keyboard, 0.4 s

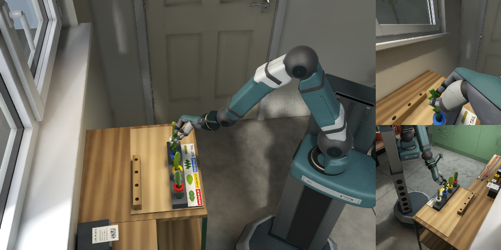R -53 1160 1036, -63 69 -36, -46 4 89, 0, tips 15 37 124, 17 50 125, 6 44 65. Base. Camera 1358, 0 72 69, 100 0 0

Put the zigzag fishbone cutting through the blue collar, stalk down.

> f21
